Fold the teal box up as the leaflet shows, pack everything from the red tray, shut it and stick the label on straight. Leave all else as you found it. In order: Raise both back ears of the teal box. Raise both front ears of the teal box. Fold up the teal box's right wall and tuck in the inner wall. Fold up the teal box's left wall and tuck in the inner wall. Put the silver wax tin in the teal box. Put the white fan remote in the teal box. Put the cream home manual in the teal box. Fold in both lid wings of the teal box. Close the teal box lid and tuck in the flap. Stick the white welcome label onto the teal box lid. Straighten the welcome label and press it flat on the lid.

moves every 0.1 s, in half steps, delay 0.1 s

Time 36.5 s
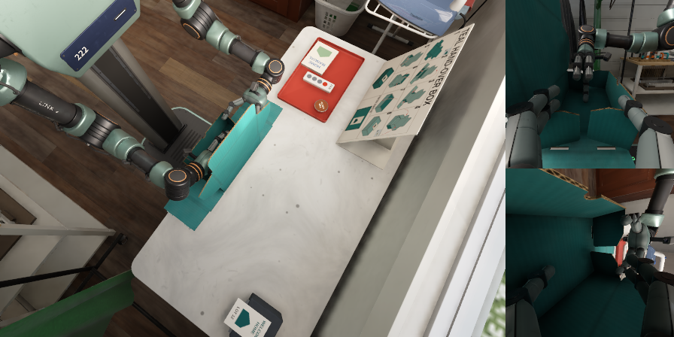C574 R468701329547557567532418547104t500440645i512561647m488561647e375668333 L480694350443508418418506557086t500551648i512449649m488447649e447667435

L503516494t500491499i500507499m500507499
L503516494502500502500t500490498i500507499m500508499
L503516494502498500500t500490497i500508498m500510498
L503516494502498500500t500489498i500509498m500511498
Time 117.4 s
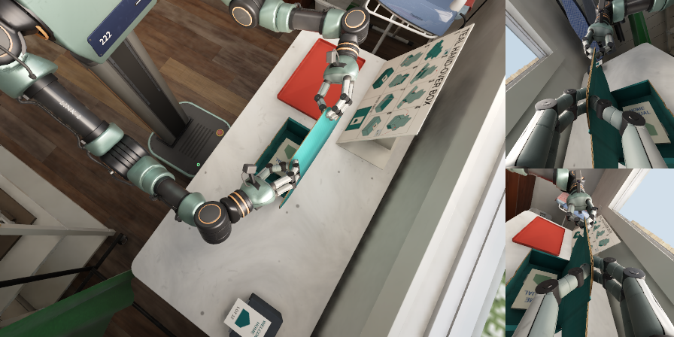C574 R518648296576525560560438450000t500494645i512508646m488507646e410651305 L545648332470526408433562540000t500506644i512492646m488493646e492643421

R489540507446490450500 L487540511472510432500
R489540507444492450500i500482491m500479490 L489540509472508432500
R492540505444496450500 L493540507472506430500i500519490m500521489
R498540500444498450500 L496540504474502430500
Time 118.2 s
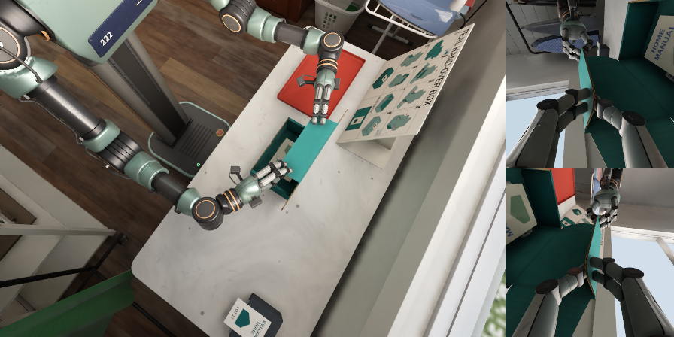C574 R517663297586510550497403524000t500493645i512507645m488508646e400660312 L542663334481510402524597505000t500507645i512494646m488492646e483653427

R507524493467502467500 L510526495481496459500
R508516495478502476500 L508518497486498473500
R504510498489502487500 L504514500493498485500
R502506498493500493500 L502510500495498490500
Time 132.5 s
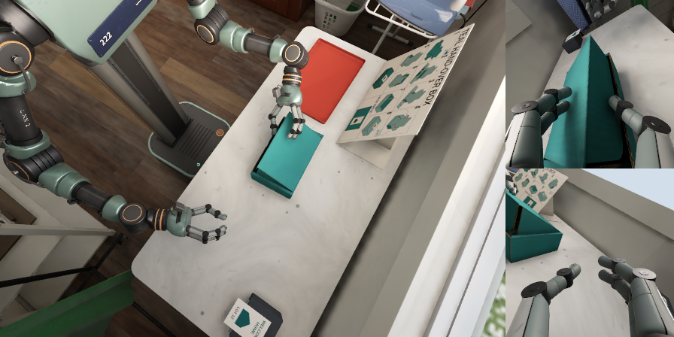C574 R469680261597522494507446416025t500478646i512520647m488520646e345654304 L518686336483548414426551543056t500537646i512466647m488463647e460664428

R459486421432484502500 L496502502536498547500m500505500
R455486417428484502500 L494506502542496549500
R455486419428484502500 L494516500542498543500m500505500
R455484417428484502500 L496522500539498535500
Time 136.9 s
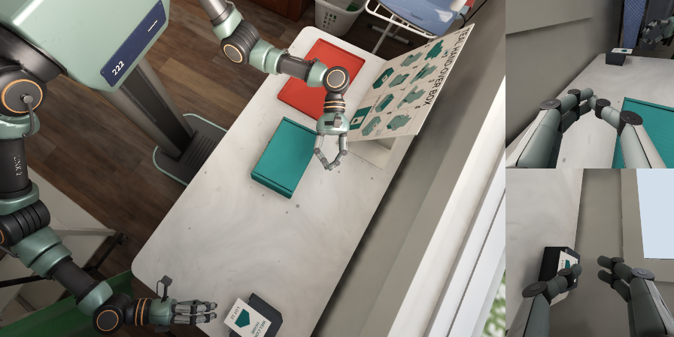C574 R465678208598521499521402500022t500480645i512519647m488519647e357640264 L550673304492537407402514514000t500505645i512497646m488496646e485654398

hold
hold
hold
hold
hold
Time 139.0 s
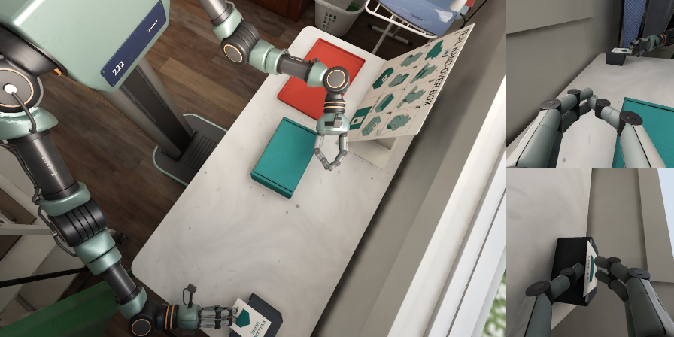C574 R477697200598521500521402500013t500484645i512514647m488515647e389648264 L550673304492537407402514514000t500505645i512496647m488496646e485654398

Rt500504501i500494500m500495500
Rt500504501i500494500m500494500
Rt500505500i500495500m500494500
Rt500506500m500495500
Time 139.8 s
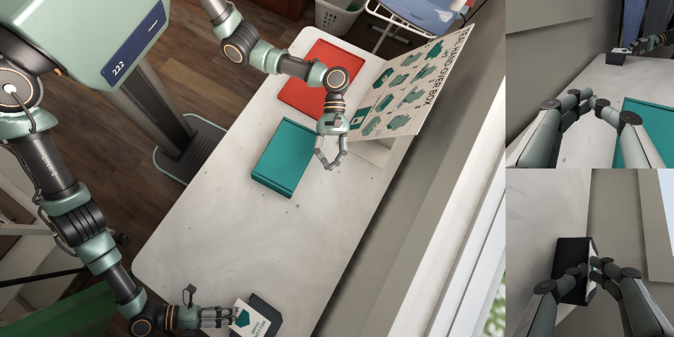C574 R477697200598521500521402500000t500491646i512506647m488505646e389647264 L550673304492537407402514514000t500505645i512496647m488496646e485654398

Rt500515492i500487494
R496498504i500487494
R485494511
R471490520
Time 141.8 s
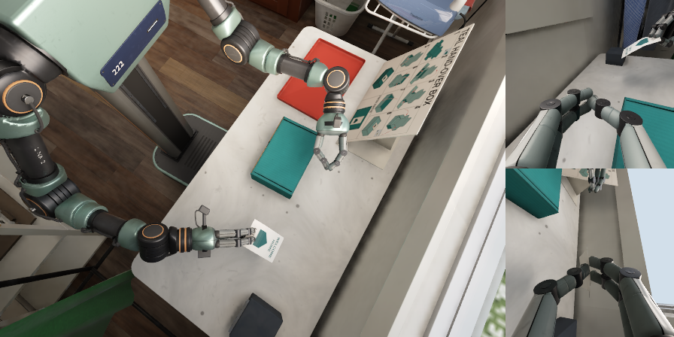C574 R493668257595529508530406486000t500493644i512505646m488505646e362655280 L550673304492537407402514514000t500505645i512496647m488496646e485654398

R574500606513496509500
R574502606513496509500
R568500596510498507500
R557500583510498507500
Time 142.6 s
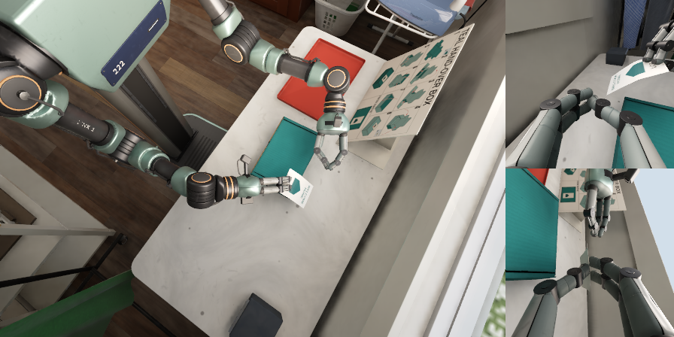C574 R517668290592536515539412474000t500493644i512505646m488505646e397669320 L550673304492537407402514514000t500505645i512496647m488496646e485654398

hold
hold
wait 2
R498500500
R496500498
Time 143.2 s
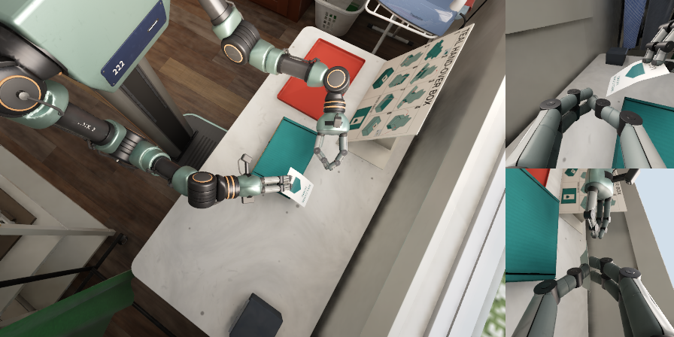C574 R518668290592537516540412474000t500493645i512505646m488505646e398669321 L550673304492537407402514514000t500505645i512496647m488496646e485654398

hold
R498498500
hold
hold
hold
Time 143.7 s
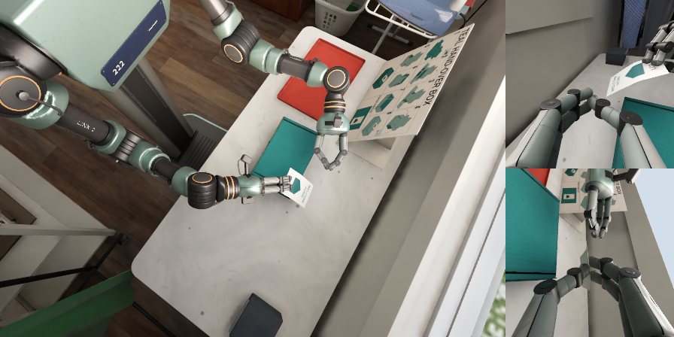C574 R517669290592537516540412474000t500493645i512505646m488505646e398669320 L550673304492537407402514514000t500505645i512496647m488496646e485654398

hold
B499503499
B494513496
B487527492
B482540488
B478549486
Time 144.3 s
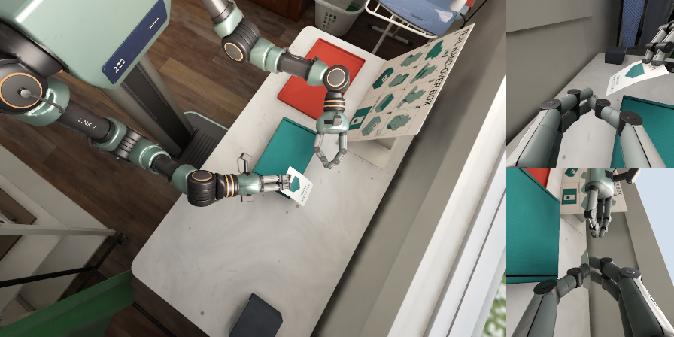C574 R517669293592537515540412473000t500493645i512505646m488505646e398669326 L549673306491538408402514515000t500505645i512496647m488496646e486654403

B477552485
B479547486
B483537488
B490522493
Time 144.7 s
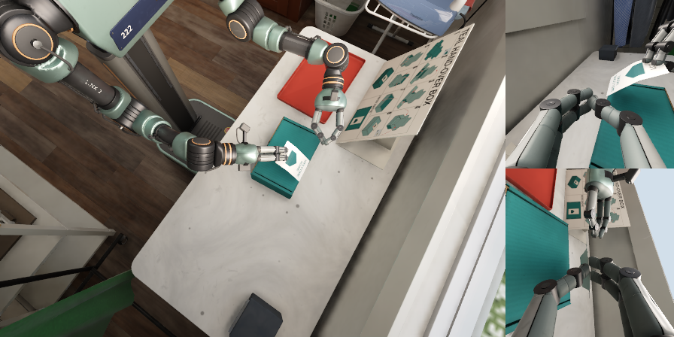C574 R516668313592537511538412472000t500493645i512505646m488505646e398669349 L549673325487537408403514519000t500505645i512496647m488496646e489654422

hold
hold
hold
hold
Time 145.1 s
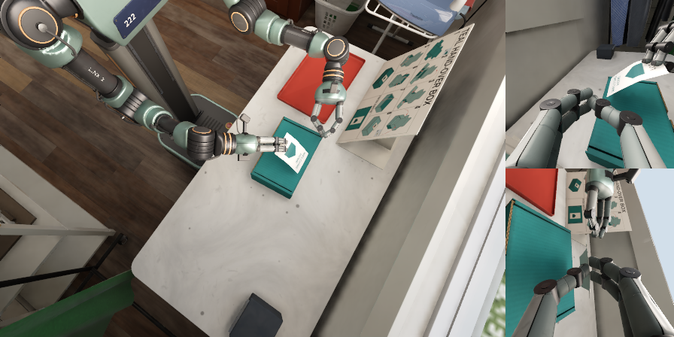C574 R515669317592537509538412471000t500493645i512505646m488505646e398669354 L549673329486537408403514520000t500505645i512496647m488496646e490654426

hold
hold
hold
hold
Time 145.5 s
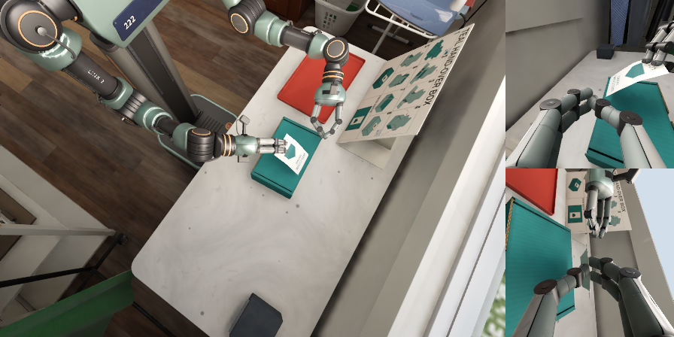C574 R515668317592537510538412471000t500493645i512505646m488505646e398669355 L549673329486537408403514520000t500505645i512496647m488496646e490654427

hold
hold
hold
hold
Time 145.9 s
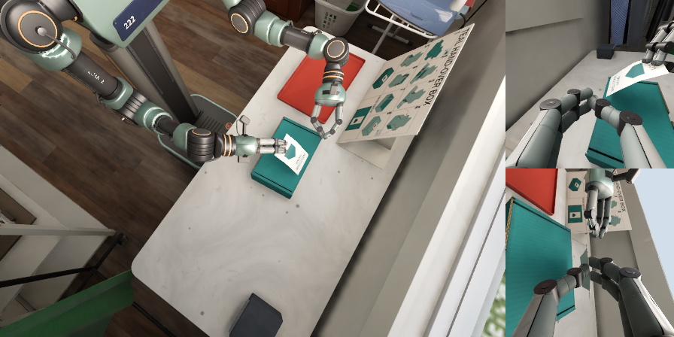C574 R515669317592537510538412471000t500493645i512505646m488505646e398669355 L549673328486537408403514520000t500505645i512496647m488496646e490654427

hold
hold
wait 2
R500518504503502510500 L487506496502506498500
R501540506504504520500 L475514491503512496500
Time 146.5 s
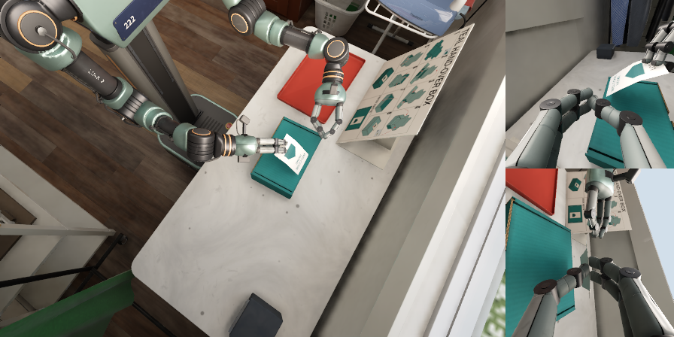C574 R515669317592537510538412471000t500493645i512505646m488505646e398669355 L549673328486537408403514520000t500505645i512496647m488496646e490654427

R497548508506502519500 L466520486507516493500
R491544507506500515500t500512494i500486493 L460524483507520491500
R485540508508500513500 L457524481507522491500
R483536508508500513500 L456526483509522491500
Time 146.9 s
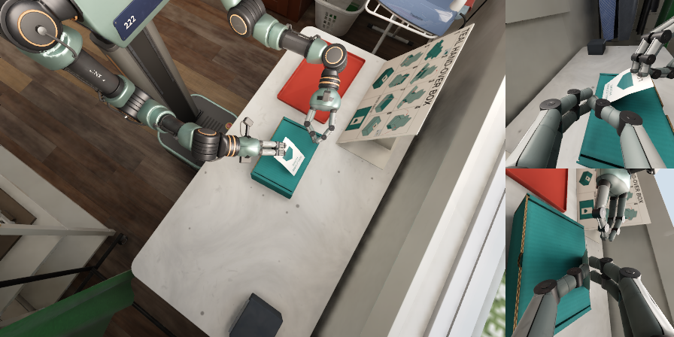C574 R515678318587548510548419467000t500493645i512505646m488505646e400668356 L542677326478541412407517531000t500505645i512496647m488496646e490653423

R485528508507500511500 L456526483509522491500
R489518507505500509500 L457526479507520493500
R493510505 L457524465505512495500
L460522455
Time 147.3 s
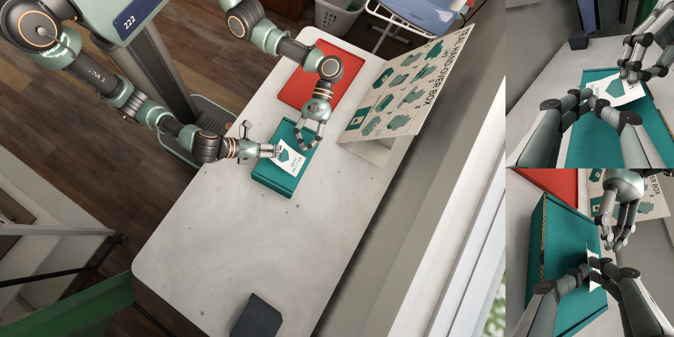C574 R512685320583554513555425463000t500493645i512504646m488505646e399669356 L533683322467548418414520546000t500505645i512496647m488496646e489651418

L469522460
L478524470
L490522485
L496518497
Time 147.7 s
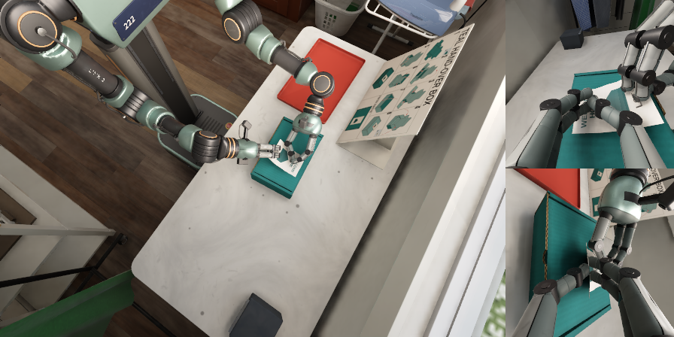C574 R512685320583555513555425463000t500493645i512504646m488505646e399669357 L527689313466549420415521548000t500505645i512496647m488496646e487649412

L498512502t500497499i500503499m500503499
L499510504500500500500t500492496i500507497m500506497
L499510504t500488494i500510495m500509496
Rt500510496i500490495m500493497
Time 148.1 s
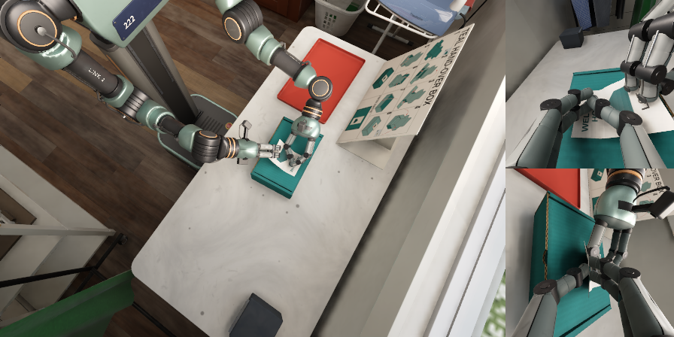C574 R512685320583555513555425463000t500492645i512504646m488505646e399669356 L526691312467548419415521548000t500504645i512497646m488497646e487648412

R500496500t500503499i500496499m500497499 Lt500489494m500509496
R502494500t500499500i500501500m500501500
R502494500t500498500i500502500m500502500
R502494500t500497500i500503500m500504500
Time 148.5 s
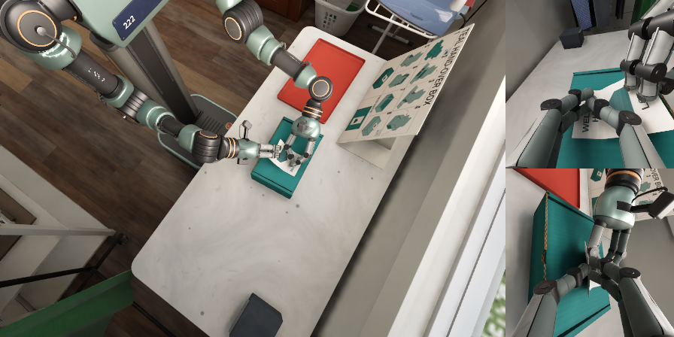C574 R512685319583555513555425463000t500491645i512505647m488505646e399669356 L526691312467548419415521548000t500503644i512498646m488497645e488648412

R502494500t500496500i500504500m500505500 Lt500489494i500509495m500510496
Rt500494500i500508500m500507501
R498496502t500494500
R494498503t500494500
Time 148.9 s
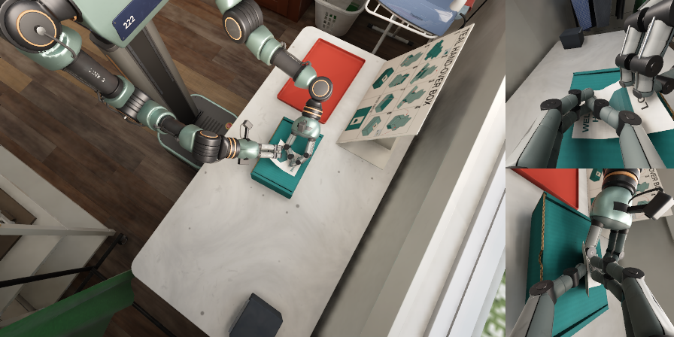C574 R512684319583555513555425463007t500486645i512510647m488510646e400668356 L527691312467548419415521548000t500502644i512498646m488497645e488648412

R495498505m500502500
R493498505 Li500509496m500509496
R493498507m500501500
R491496507t500501499
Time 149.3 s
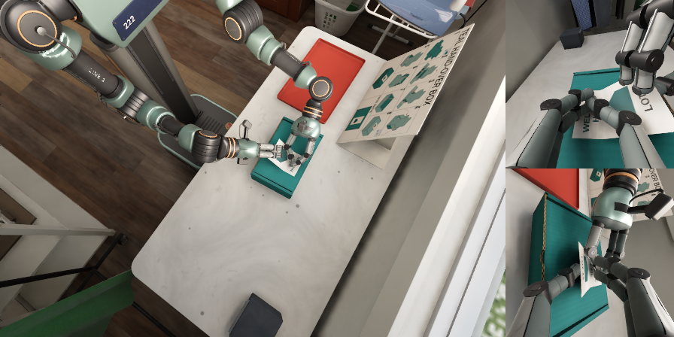C574 R512684319583555513555425463017t500480646i512514647m488514646e399669356 L527691312467548419415521548000t500503644i512498646m488498645e488648412

Rt500502499
R491496505t500503499
R491496505 L499510504
R491496505t500504499
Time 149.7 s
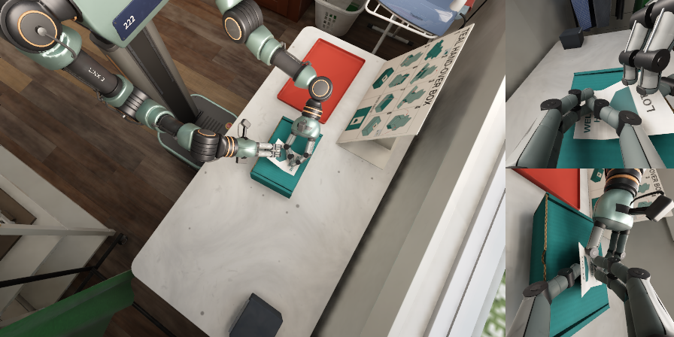C574 R511684320583555513555425463017t500480646i512515647m488514646e398669357 L526691312466548419415521548000t500503644i512498646m488499645e487648412

R491496505
R489496507t500504499 Lt500493496i500506497m500504498
Lt500499499i500502499m500500501
Lt500501500i500499500m500497502
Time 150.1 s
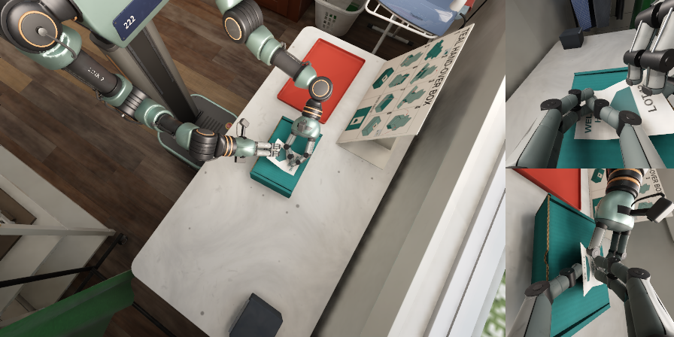C574 R510684321583555512555425463015t500482646i512515647m488514646e397669358 L526691312466548419415521548000t500503644i512498646m488499644e487648412

Li500499500
Lt500499499i500501500
Rt500502498 Li500501500
Lt500499499
hold
R494496501
R492496503 Lt500499500
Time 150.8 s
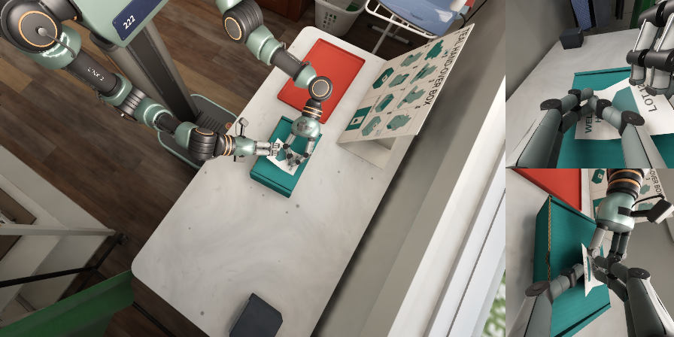C574 R509684321583555513555425463014t500483645i512515647m488514646e397669358 L526691312466548419415521548000t500506644i512497646m488499644e488648412

R490496503 Lm500496502
R493498505t500501500
R492498503 Lm500498501
R494500503t500500501
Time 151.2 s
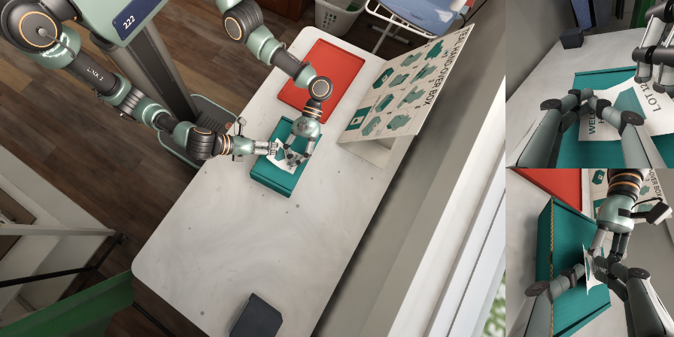C574 R508684322583555513555425463013t500485644i512515647m488514646e396669359 L526691312467548419415521548000t500505644i512497646m488497645e488648412

R494500503 Lt500500499
R494500503
hold
R498498502
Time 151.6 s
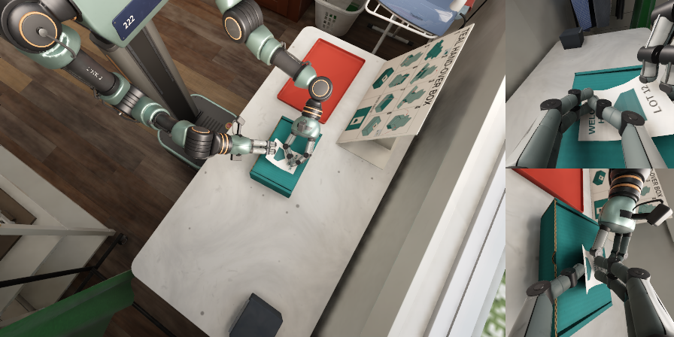C574 R507684322583555513555425463013t500484645i512515647m488514646e395669359 L526691312467548419415521548000t500505644i512497646m488497645e488647412

hold
hold
hold
hold
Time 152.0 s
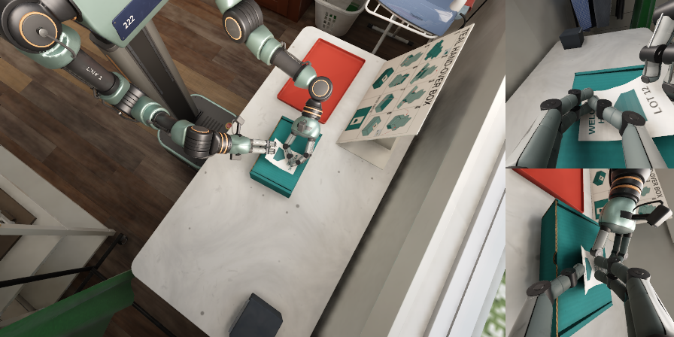C574 R506684323583555513555425463013t500485645i512515647m488514646e395669360 L526691312467548419415521548000t500506644i512497646m488497645e488647412

hold
R502500500
hold
Li500501499
hold
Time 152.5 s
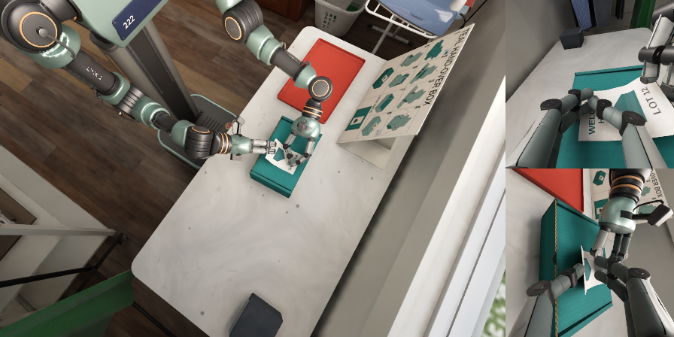C574 R507684323583555513555425463013t500485645i512515647m488514646e395669360 L526691312467548419415521548000t500506644i512497646m488497645e488647412

Lt500499500
Li500501500
R498500500
R494500503
R492502503
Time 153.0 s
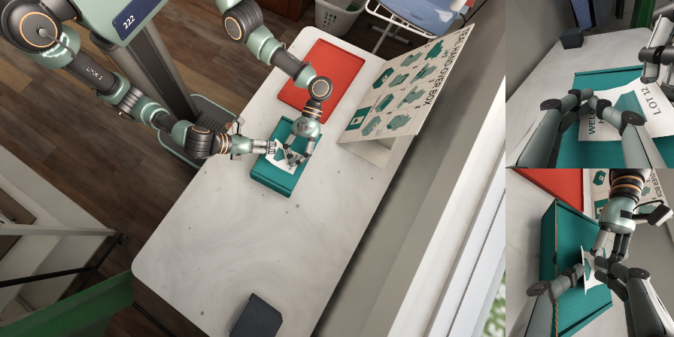C574 R507684323583555513555425463013t500485645i512515647m488514646e395669360 L526691312467548419415521548000t500505644i512497646m488497645e488647412

R495502505
R494502503
R495500505 Lm500499501
R492500503
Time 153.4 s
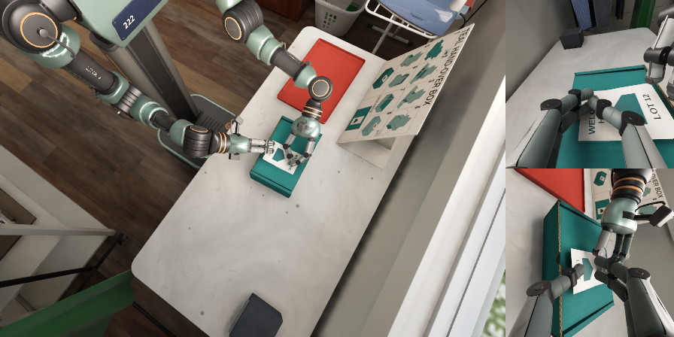C574 R505684323583555513555425463013t500485645i512515647m488514646e394669361 L526691312467548419415521548000t500505644i512497646m488497645e488647412

R494500503
R496500502
hold
hold
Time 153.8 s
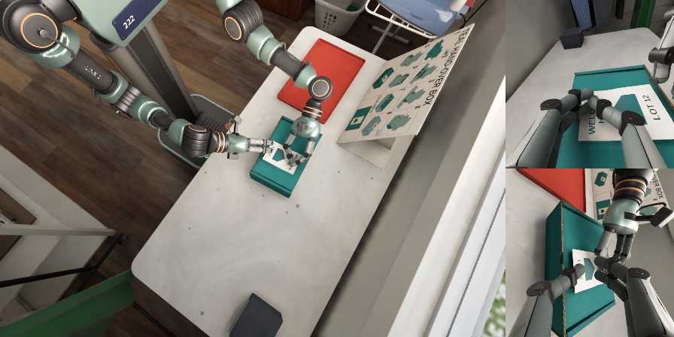C574 R504685324583555513555425463013t500485645i512515647m488514646e393669361 L526691312467548419415521548000t500506644i512497646m488497645e488647412

hold
R494498497t500491500i500509500m500509500 L485492512500500504500
R485496494t500483500i500517500m500518500 L471476524499500506500
R479494491t500482500i500518500m500519500 L455476530497502506500
R474490489 L448492533497502506500
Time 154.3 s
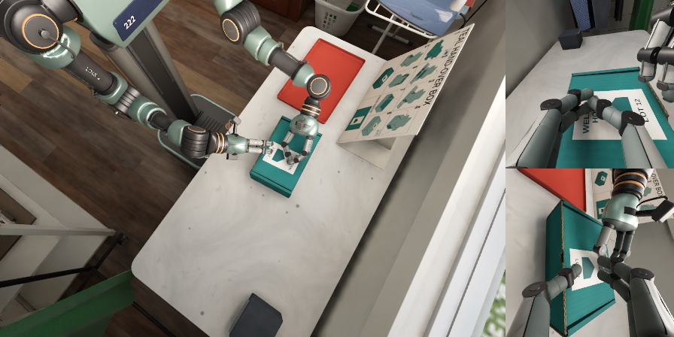C574 R503685323583555513555425463029t500476645i512522647m488522647e391669360 L524689314465547419414520548000t500506644i512497646m488496646e484651414

R472488483m500506500 L463510523
R473488477 L485520510498500502500
R474488469 L498520500
R474486467 L500514500
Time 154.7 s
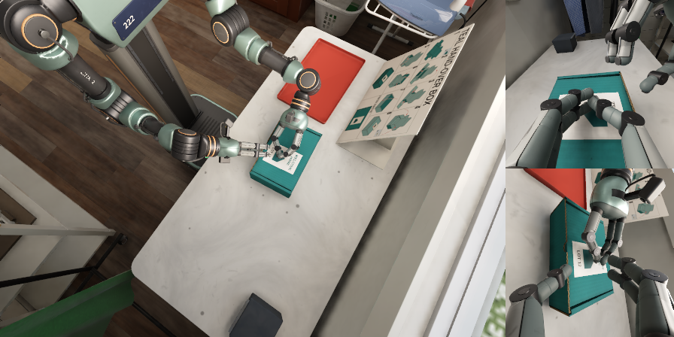C574 R498682319583555513555425463052t500465645i512534647m488534647e385670354 L517690319464545418414518548000t500506644i512497646m488496646e477656417

R472484467 L498506502m500500501
R472484467 Lm500500501
R474484465 L498498502500500502500
R474484465 L497490504499502504500
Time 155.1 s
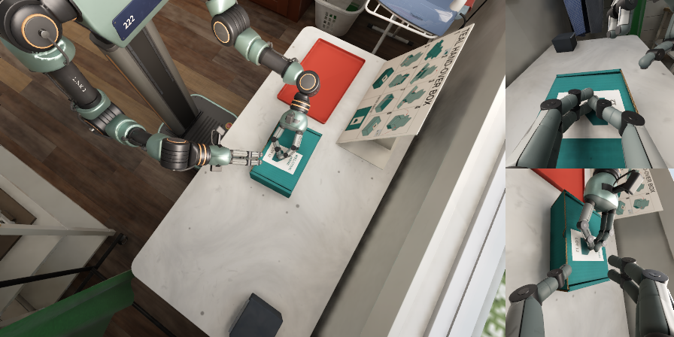C574 R492680312583555513555425463053t500465645i512534647m488534647e377668342 L517691319464544418414518548000t500506644i512497646m488497646e477656417

R474484467 L480480515493506507500
R474484469 L461478525487512510500
R474484471 L459494525487512512500
R477486475 L472510520491508509500
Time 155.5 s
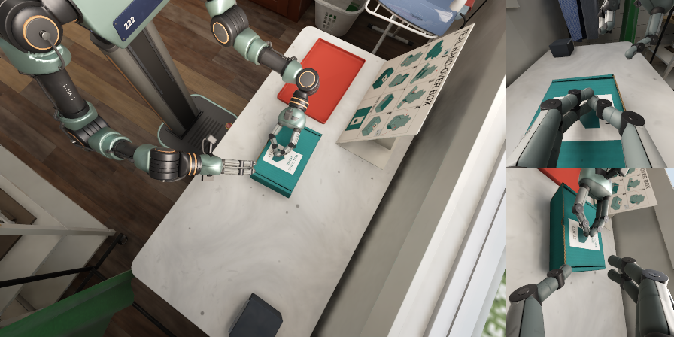C574 R487677305583555513555425463053t500465645i512534647m488534647e368664330 L513689321458539418416516551000t500506644i512498646m488497646e475658419

R481490476 L485522510
R483492480 L495520505498500500500
R486492486 L498510502
R489492489
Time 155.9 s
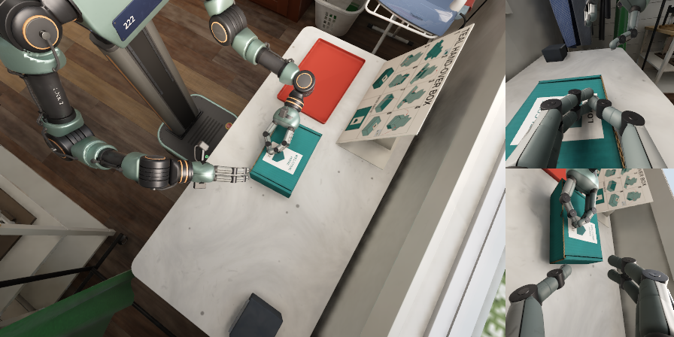C574 R483675299583555513555425463053t500465645i512534647m488534647e362658321 L509692323454534418417515553000t500506644i512498646m488497646e474659421

R491494491
R493496495 Lm500501500
R498496498 Lm500501499
hold
